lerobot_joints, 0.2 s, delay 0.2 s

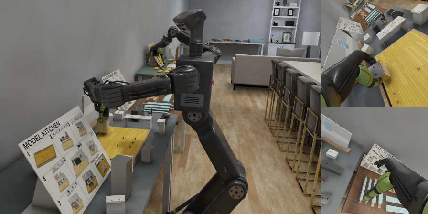R joints 80 113 -49 116 97 -80 17, 301 -501 320, 1 -1 -100, 99 -17 1, 96, tips 15 -12 123, 24 105 124, 6 106 125, -10 40 66, -21 39 60. L joints 80 34 -88 91 105 -57 -41, 472 41 84, 0 1 -100, 1 100 1, 45, tips 16 -14 125, 24 -73 126, 6 -73 125, -11 -43 56, -22 -42 51. Torso joints 457. Base. Camera -49 1505 598, 15 -95 -28, -99 -16 4
{"right_j1.pos": 79.9, "right_j2.pos": 113.3, "right_j3.pos": -48.8, "right_j4.pos": 116.2, "right_j5.pos": 97.4, "right_j6.pos": -80.3, "right_j7.pos": 16.6, "right_grip.pos": 100, "right_thumb_x.pos": 15.1, "right_thumb_y.pos": -12.3, "right_thumb_z.pos": 123.0, "right_index_x.pos": 24.0, "right_index_y.pos": 105.4, "right_index_z.pos": 124.3, "right_middle_x.pos": 5.9, "right_middle_y.pos": 106.3, "right_middle_z.pos": 125.3, "right_ring_x.pos": -9.8, "right_ring_y.pos": 39.7, "right_ring_z.pos": 66.3, "right_little_x.pos": -21.5, "right_little_y.pos": 39.2, "right_little_z.pos": 59.9, "left_j1.pos": 80.3, "left_j2.pos": 33.9, "left_j3.pos": -88.3, "left_j4.pos": 90.8, "left_j5.pos": 105.0, "left_j6.pos": -56.6, "left_j7.pos": -41.1, "left_grip.pos": 46, "left_thumb_x.pos": 15.7, "left_thumb_y.pos": -13.7, "left_thumb_z.pos": 124.6, "left_index_x.pos": 23.5, "left_index_y.pos": -73.3, "left_index_z.pos": 125.7, "left_middle_x.pos": 6.5, "left_middle_y.pos": -73.3, "left_middle_z.pos": 125.1, "left_ring_x.pos": -10.5, "left_ring_y.pos": -43.0, "left_ring_z.pos": 55.6, "left_little_x.pos": -22.2, "left_little_y.pos": -41.9, "left_little_z.pos": 50.6, "t1.pos": 457.1, "forward.pos": 0.0, "left.pos": 0.0, "turn_left.pos": 0.0}

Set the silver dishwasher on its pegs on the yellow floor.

{"right_j1.pos": 79.9, "right_j2.pos": 113.3, "right_j3.pos": -48.8, "right_j4.pos": 116.2, "right_j5.pos": 97.4, "right_j6.pos": -80.3, "right_j7.pos": 16.6, "right_grip.pos": 100, "right_thumb_x.pos": 14.9, "right_thumb_y.pos": -12.0, "right_thumb_z.pos": 123.1, "right_index_x.pos": 24.0, "right_index_y.pos": 105.4, "right_index_z.pos": 124.3, "right_middle_x.pos": 5.9, "right_middle_y.pos": 106.3, "right_middle_z.pos": 125.3, "right_ring_x.pos": -9.8, "right_ring_y.pos": 39.7, "right_ring_z.pos": 66.1, "right_little_x.pos": -21.6, "right_little_y.pos": 38.6, "right_little_z.pos": 59.9, "left_j1.pos": 79.7, "left_j2.pos": 33.6, "left_j3.pos": -88.6, "left_j4.pos": 90.3, "left_j5.pos": 104.3, "left_j6.pos": -56.3, "left_j7.pos": -41.7, "left_grip.pos": 31, "left_thumb_x.pos": 17.9, "left_thumb_y.pos": -36.8, "left_thumb_z.pos": 120.5, "left_index_x.pos": 22.9, "left_index_y.pos": -60.9, "left_index_z.pos": 122.6, "left_middle_x.pos": 5.6, "left_middle_y.pos": -63.1, "left_middle_z.pos": 122.1, "left_ring_x.pos": -10.7, "left_ring_y.pos": -43.3, "left_ring_z.pos": 55.5, "left_little_x.pos": -21.8, "left_little_y.pos": -41.9, "left_little_z.pos": 50.5, "t1.pos": 457.1, "forward.pos": -0.1, "left.pos": 0.0, "turn_left.pos": 0.0}
